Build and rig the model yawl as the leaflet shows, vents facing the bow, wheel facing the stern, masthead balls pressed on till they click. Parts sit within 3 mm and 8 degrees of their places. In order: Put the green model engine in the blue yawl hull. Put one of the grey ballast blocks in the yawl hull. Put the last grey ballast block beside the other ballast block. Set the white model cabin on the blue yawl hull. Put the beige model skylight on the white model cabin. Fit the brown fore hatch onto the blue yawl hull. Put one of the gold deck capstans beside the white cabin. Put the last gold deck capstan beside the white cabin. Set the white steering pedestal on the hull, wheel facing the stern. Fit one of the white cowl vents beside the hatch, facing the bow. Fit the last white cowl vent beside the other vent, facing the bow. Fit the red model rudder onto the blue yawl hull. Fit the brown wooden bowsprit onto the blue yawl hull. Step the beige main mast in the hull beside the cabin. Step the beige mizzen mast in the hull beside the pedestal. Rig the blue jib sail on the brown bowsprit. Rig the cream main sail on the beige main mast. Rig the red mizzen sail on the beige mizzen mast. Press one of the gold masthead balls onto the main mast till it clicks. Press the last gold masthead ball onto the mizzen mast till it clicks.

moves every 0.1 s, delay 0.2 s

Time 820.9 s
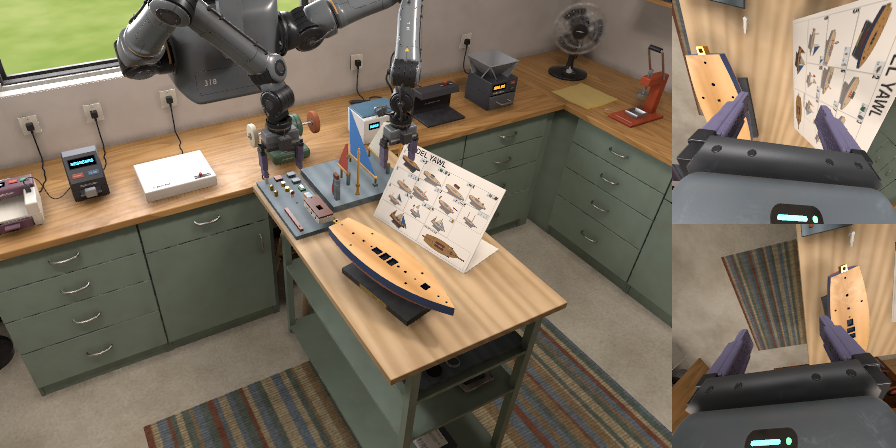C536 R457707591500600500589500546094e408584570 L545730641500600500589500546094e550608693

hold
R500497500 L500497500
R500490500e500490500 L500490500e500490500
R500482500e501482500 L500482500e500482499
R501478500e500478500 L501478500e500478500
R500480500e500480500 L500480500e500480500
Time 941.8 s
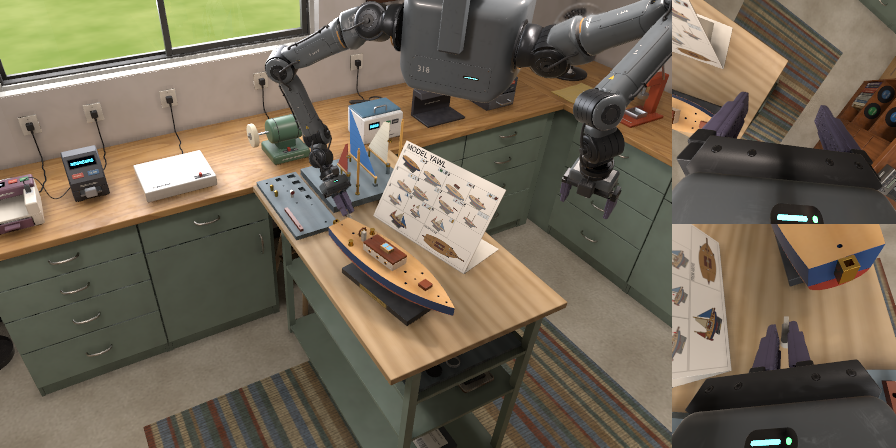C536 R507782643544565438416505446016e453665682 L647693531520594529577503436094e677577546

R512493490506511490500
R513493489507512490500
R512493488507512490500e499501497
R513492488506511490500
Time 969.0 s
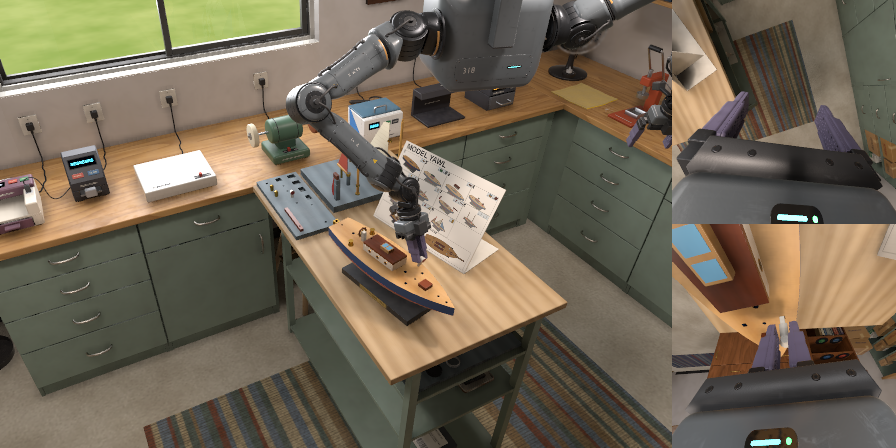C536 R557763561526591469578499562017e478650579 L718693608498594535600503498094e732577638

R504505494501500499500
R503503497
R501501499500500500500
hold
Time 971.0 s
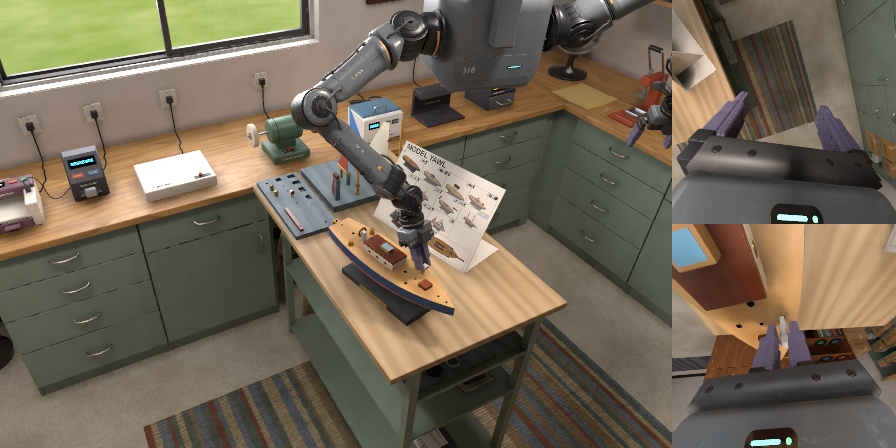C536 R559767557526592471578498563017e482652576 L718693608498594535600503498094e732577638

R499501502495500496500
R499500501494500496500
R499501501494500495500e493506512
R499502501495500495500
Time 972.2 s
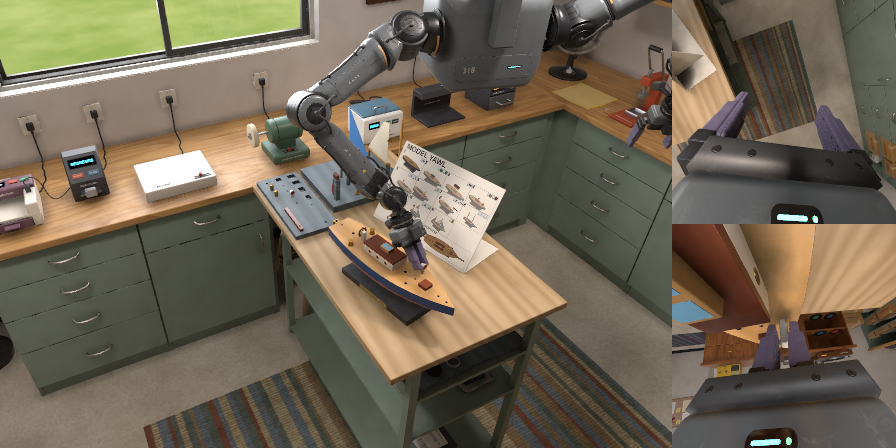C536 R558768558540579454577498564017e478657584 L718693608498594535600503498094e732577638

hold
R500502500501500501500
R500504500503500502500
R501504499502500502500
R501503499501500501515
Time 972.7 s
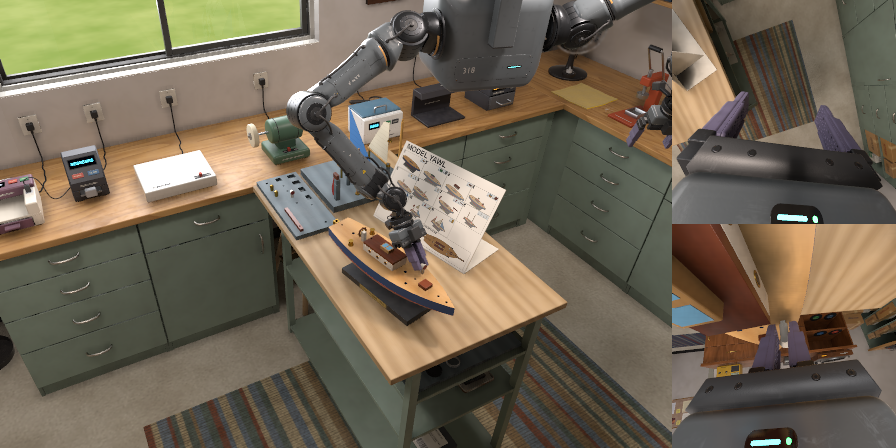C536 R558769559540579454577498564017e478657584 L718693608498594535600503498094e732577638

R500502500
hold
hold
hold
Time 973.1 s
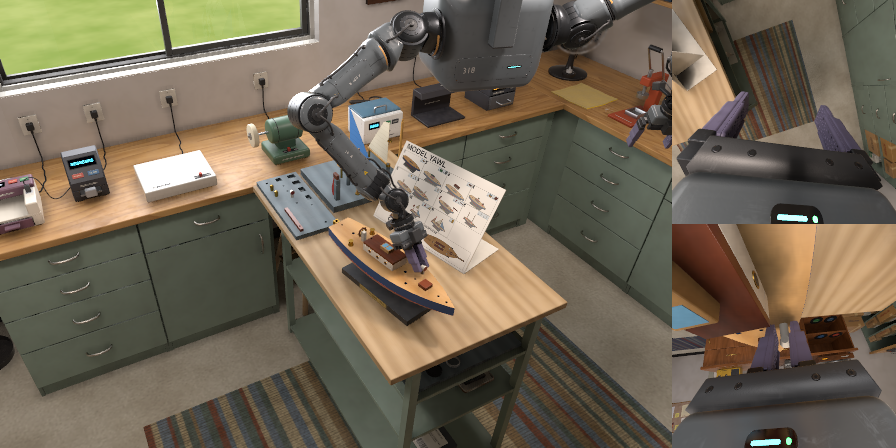C536 R559770558539581456577497563026e479658583 L718693608498594535600503498094e732577638

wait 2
R499496501
R498490503
R496483504
R496479505
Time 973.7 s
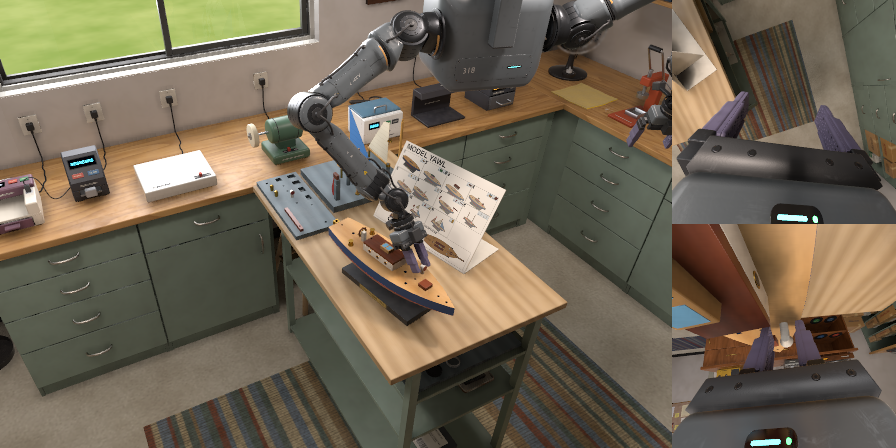C536 R558770558539581456577497563032e478657584 L718693608498594535600503498094e732577638

R496482504
R498488503
R499494501
hold
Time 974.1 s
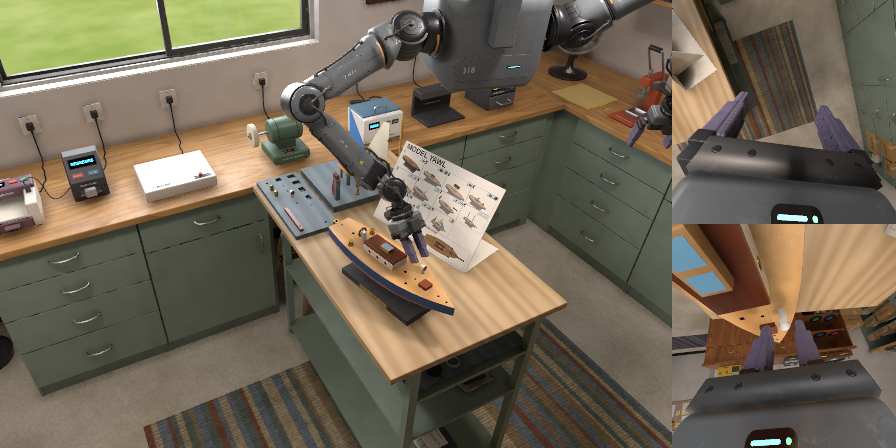C536 R557762560539581456577498563032e473652587 L718693608498594535600503498094e732577638

R500500500
hold
hold
R497497505500500500503
R492494511e490496515
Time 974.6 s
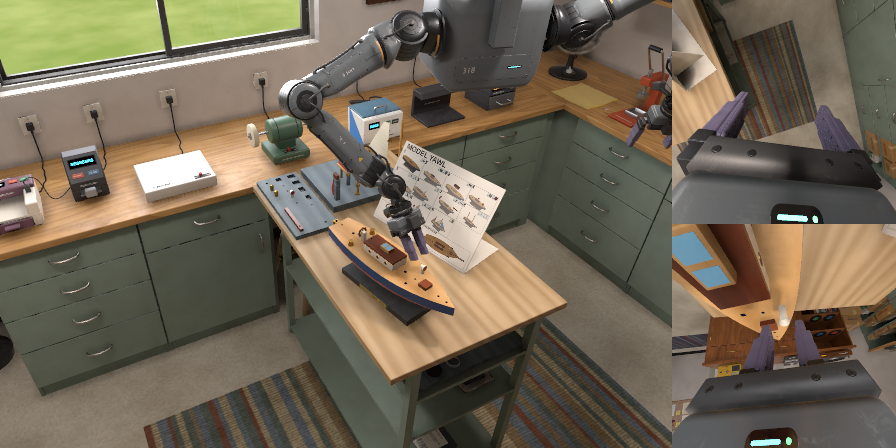C536 R556760561539581456577497563032e473651588 L718693608498594535600503498094e732577638

R484491522502501502500
R476489532505502504500
R471489539506502505500
R468491543507502505500
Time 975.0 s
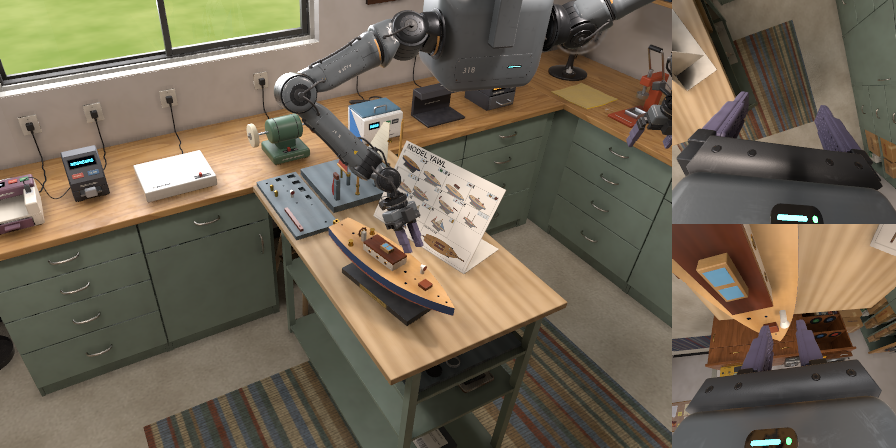C536 R553758566538582457578498563035e469649593 L718693608498594535600503498094e732577638

R468494544507503504500
R467497544506503504500
R466500544506502505500
R466503544506502505500
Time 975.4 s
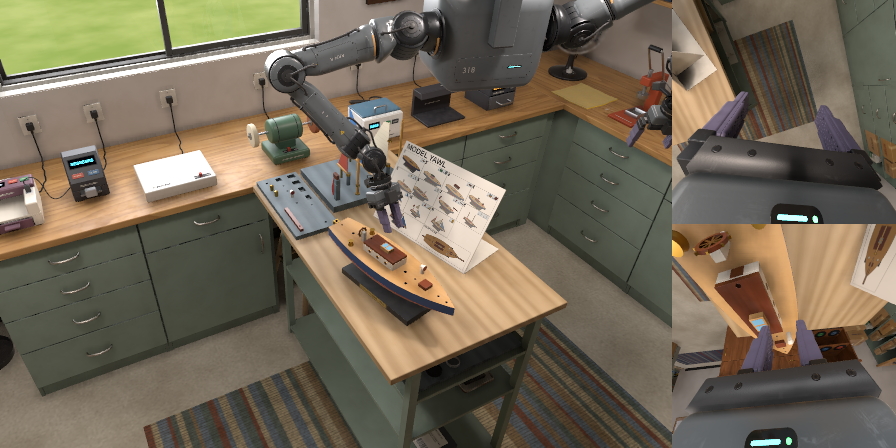C536 R537753587529589465581497559035e462639605 L718693607498594535600503498094e732577638

R467506543506502504500
R466508543506502504500
R465510542506503504500
R466513542505503504500
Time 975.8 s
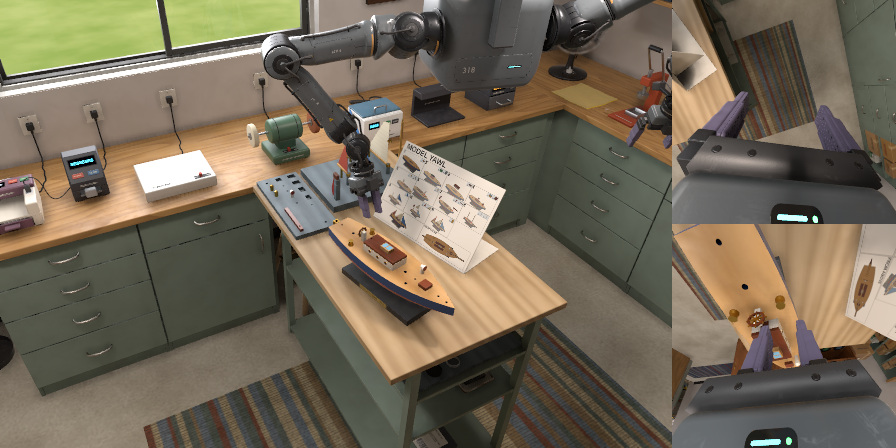C536 R523755606522594473583497556035e459632613 L718693608498594535600503498094e732577638

R467514542505502504500
R467516542506502504500
R466517541506502505500e501511502
R467517541505502504500e501514505
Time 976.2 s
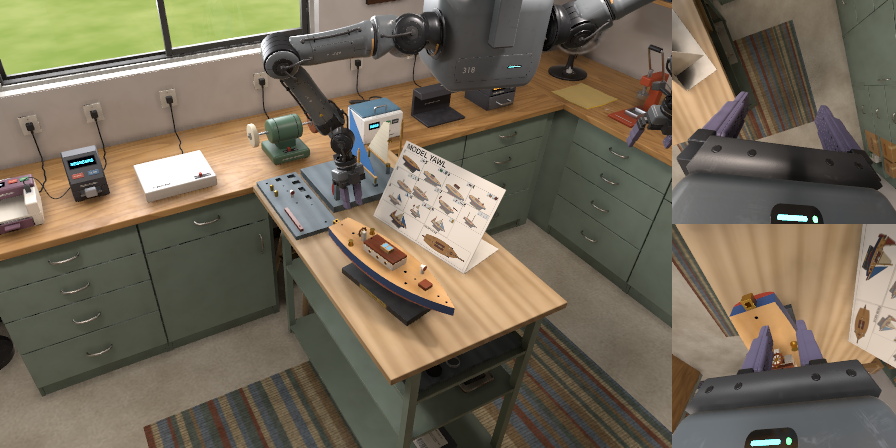C536 R510760623516596479585497553035e459632614 L718693608498594535600503498094e732577638

R465517544505502504500e502517505
R465517543505502504500
R467518540505502504500
R467517542505502504500
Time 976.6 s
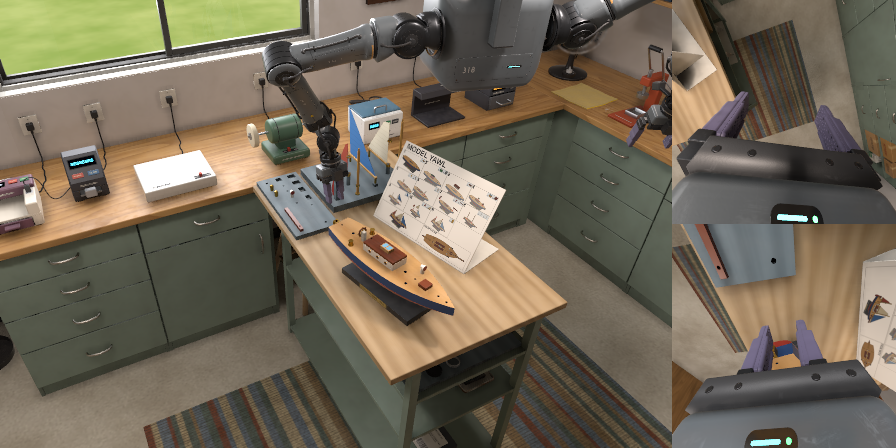C536 R495767642510599487586498551035e459638616 L718693608498594535600503498094e732577637

R466516542505502504500
R466516542505502504500
R467516541505502504500
R468515542505501504500
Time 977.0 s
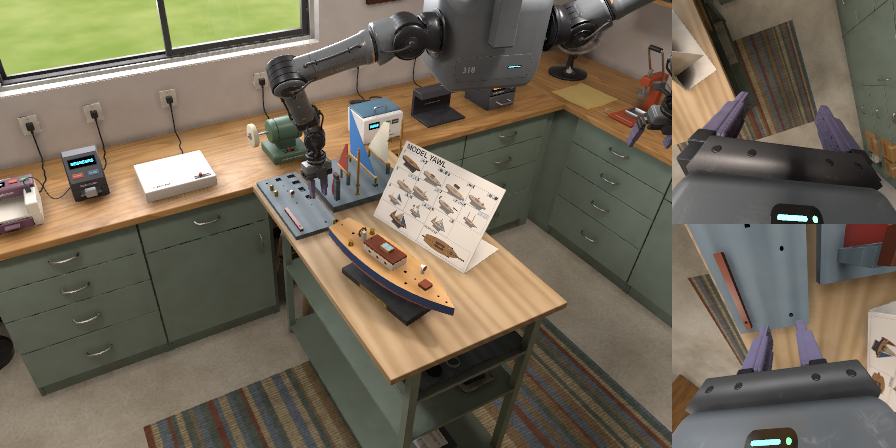C536 R478776662504600495588499547035e461648619 L718693608498594535600503498094e732577638

R468514541e507521525
R468513541e508520532
R469511540
R474510533
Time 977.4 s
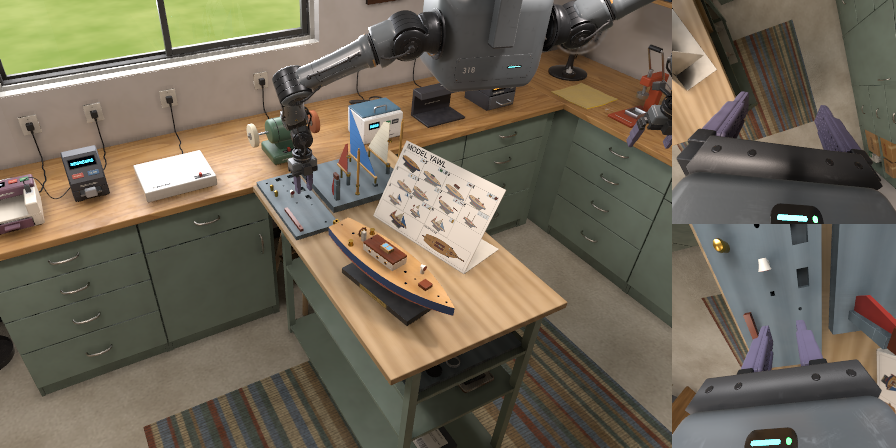C536 R464783681500600500589500546035e464659627 L718693607498594535600503498094e732577638

R481508523
R488505515
R495503506
hold
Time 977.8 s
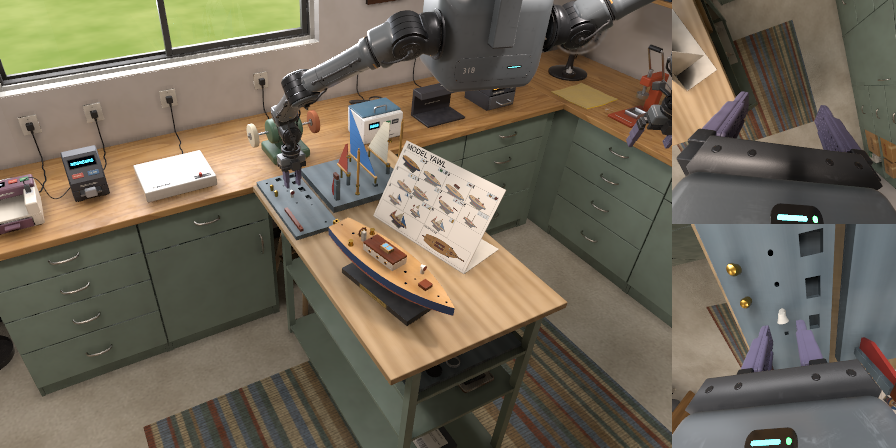C536 R454787694500600500589500546035e469667640 L718693608498594535600503498094e732577638

hold
hold
R500505500
R500512500
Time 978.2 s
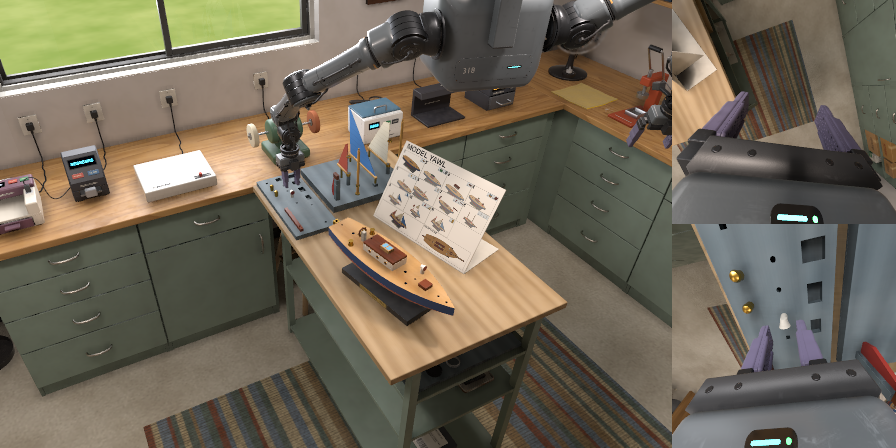C536 R453787695500600500589501546035e470668642 L718693607498594535600503498094e732577638

R500520500
R499523500
R500519501
R500512500
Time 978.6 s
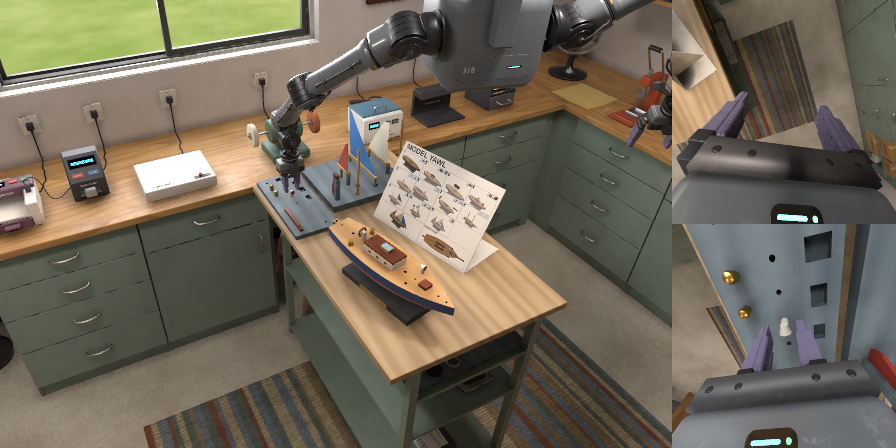C536 R453794695500600500589500546035e473671645 L718693608498594535600503498094e732577638

R499506500
hold
hold
R500500499500501500465
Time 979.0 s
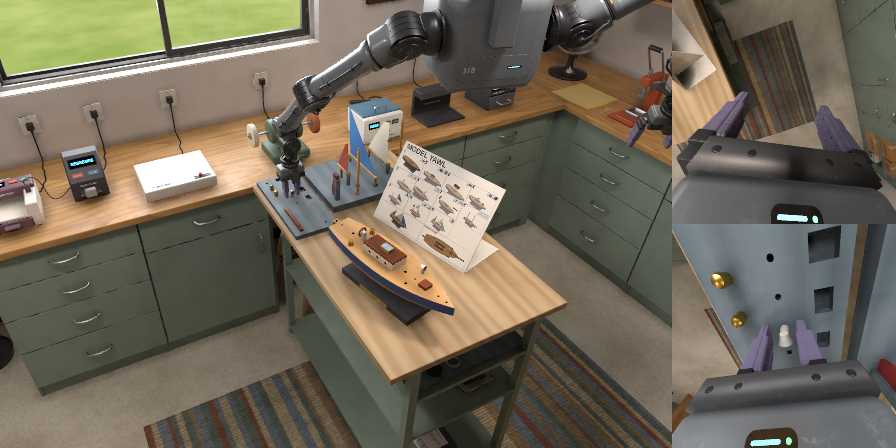C536 R453798695500600500589500546035e477675649 L718693607498594535600503498094e732577638

hold
R500500500500500500500
hold
hold
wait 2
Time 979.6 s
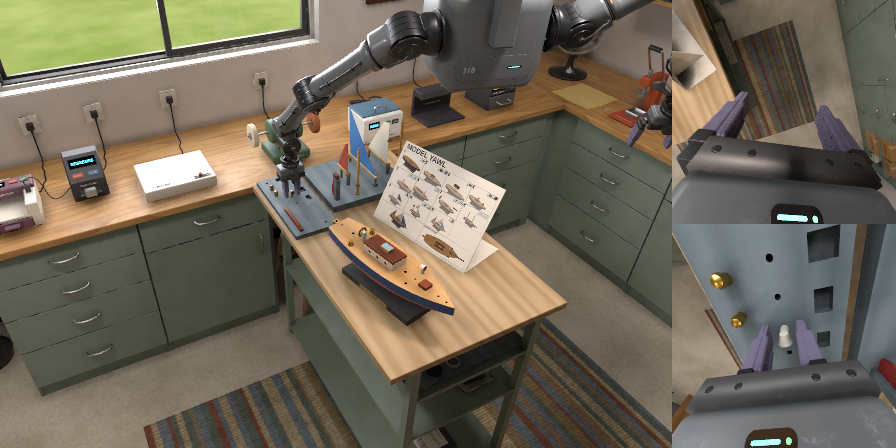C536 R453798695500600500589500546035e477675649 L718693608498594535600503498094e732577638

hold
hold
hold
R500493500
R500486500
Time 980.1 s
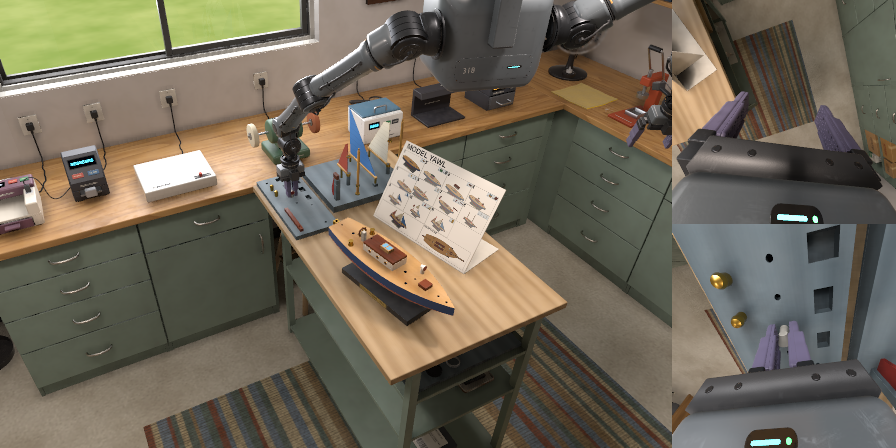C536 R453798695500600500589500546017e477675649 L718693608498594535600503498094e732577638

R500475499e486486483
R503468496
R512471482500499500500
R524478467500498499500
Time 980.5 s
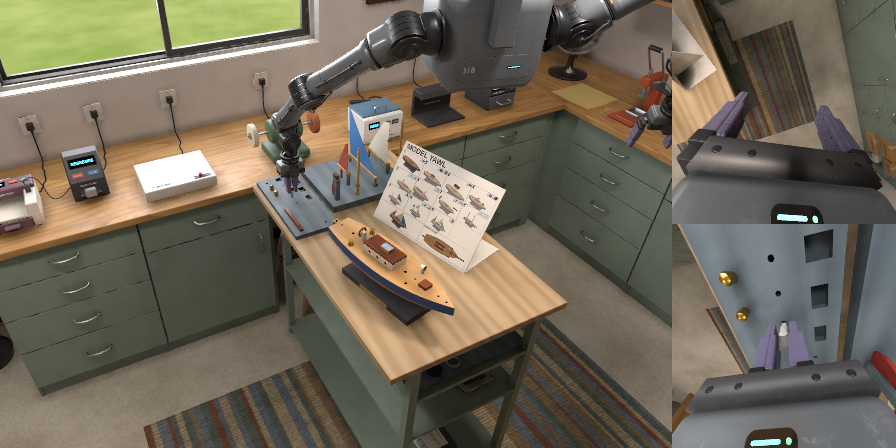C536 R453794695499600500589501546016e473671645 L718693608498594535600503498094e732577638

R531483457500498499500
R531483457500498499500
R530483457500498499500
R529483457500498500500
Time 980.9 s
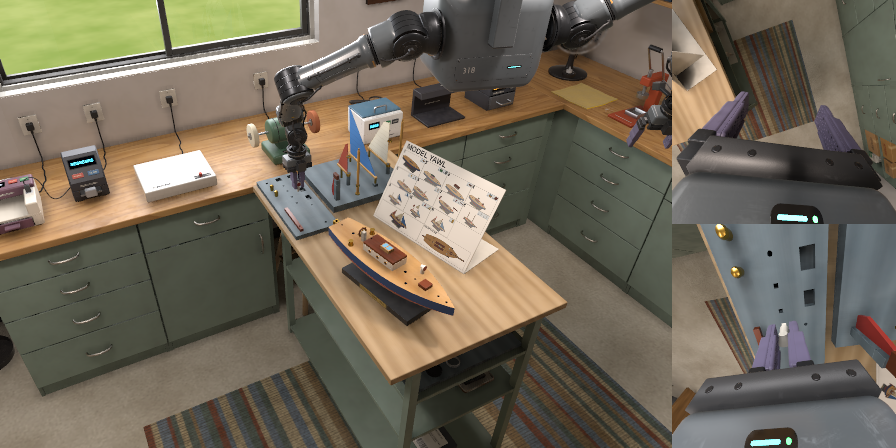C536 R462781682499600500588501548016e464659629 L718693607498594535600503498094e732577638

R529482456500498500500
R528482456500498499500
R527482456500498499500
R527483457500498500500
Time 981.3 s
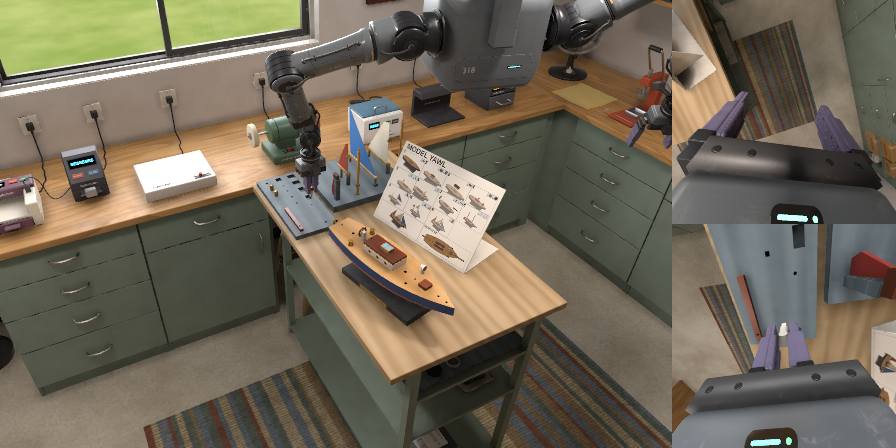C536 R475773663499600500586501550016e460644619 L718693608498594535600503498094e732577638

R528483457500498500500
R527483456
R527482456500498499500
R527483456
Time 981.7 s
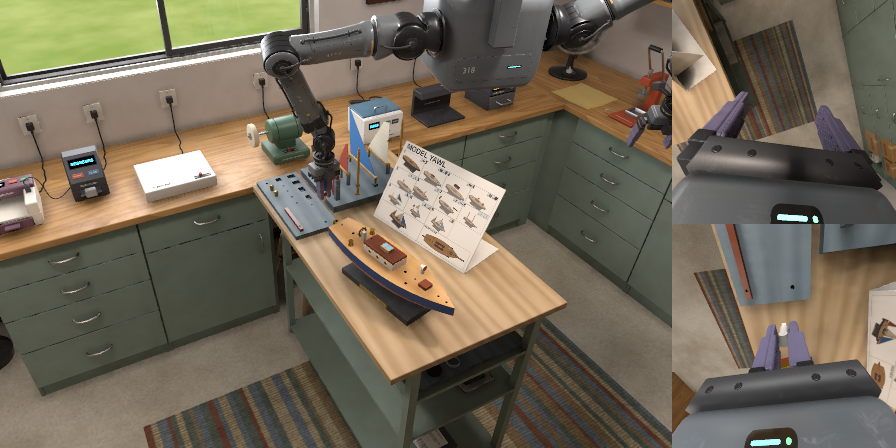C536 R485766646499600500585501553016e458631615 L718693608498594535600503498094e732577638

R527484455500499500500
R527485454500498500500
R527486455500498500500
R527488455500498500500
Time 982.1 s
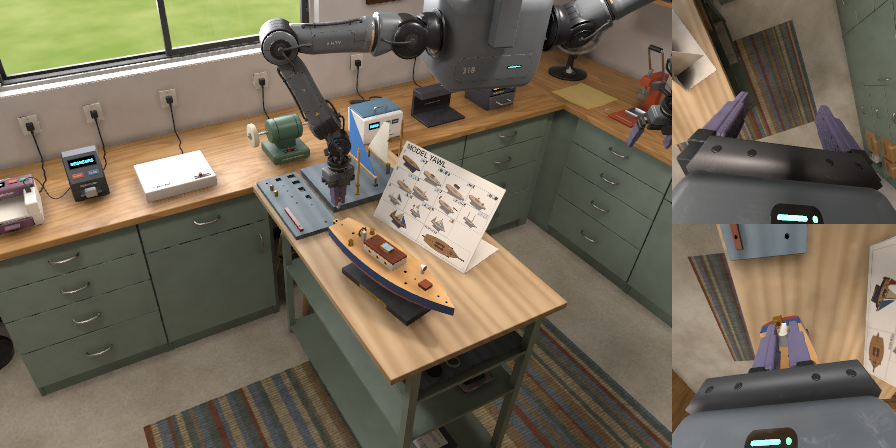C536 R497759626500600500584500555016e458622614 L718693608498594535600503498094e732577638

R527490455500498500500
R527491454500498500500
R527492453501498500500
R527495453501498501500
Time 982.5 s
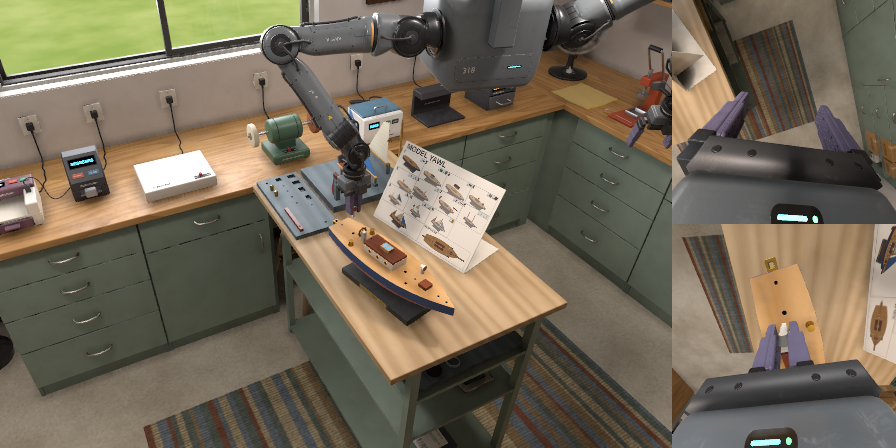C536 R510752603500600499582500558016e459625611 L718693608498594535600503498094e732577638

R528499454500498501500e514536472
R529502455500497500500
R528505454500497500500
R529510456500497500500
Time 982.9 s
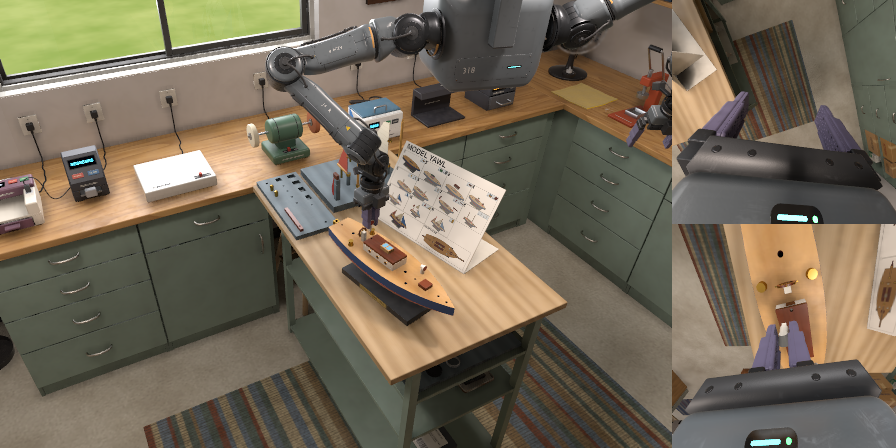C536 R521750584500600500580500560016e463639602 L718693607498594535600503498094e732577637

R530515456
R529519458500499501500
R526521463
R523522469
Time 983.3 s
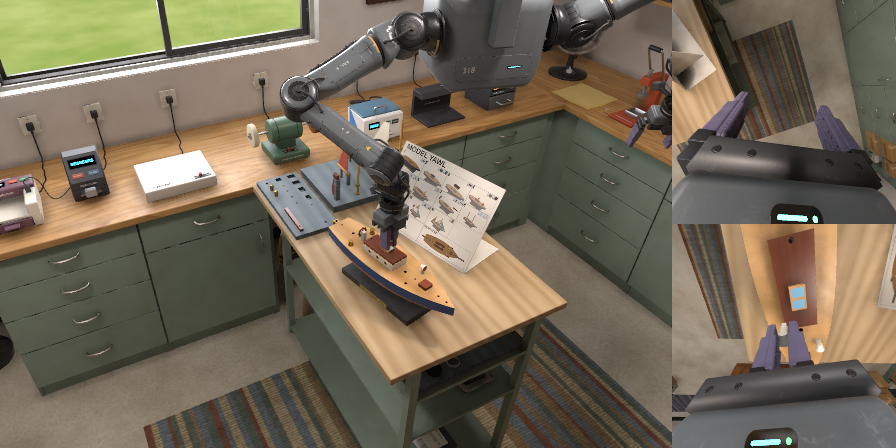C536 R534753564500600500577500563016e473654589 L718693608498594535600503498094e732577637

R515519479
R509513489
R503506496
R501502499
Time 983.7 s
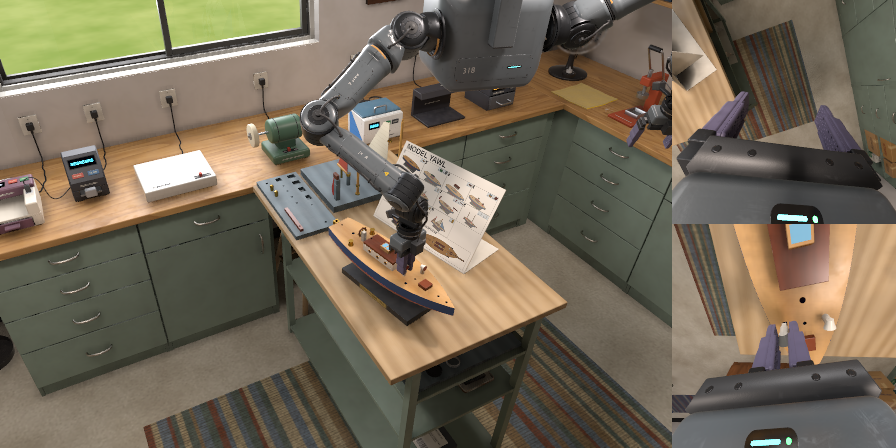C536 R544762549499600500577500563016e486664579 L718693607498594535600503498094e732577638

hold
hold
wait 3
R500502500500501500500
R500504500500502500500
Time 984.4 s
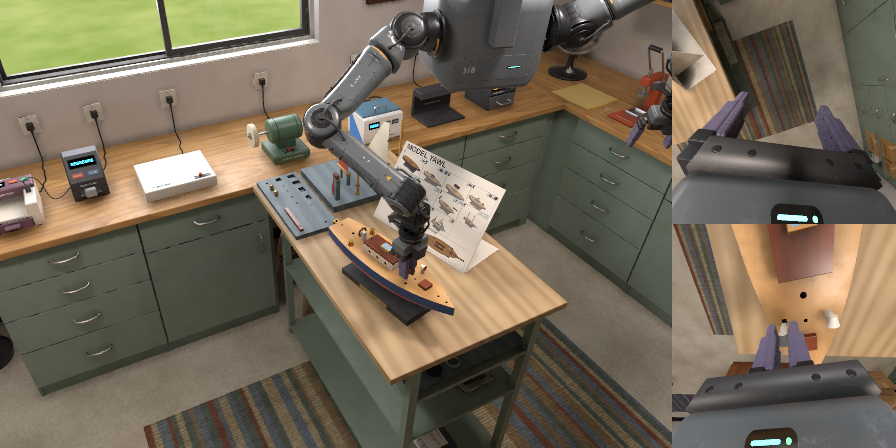C536 R546765547499600500577501564016e487665579 L718693608498594535600503498094e732577638

R500505500
R500505500
R500505500
R500505500
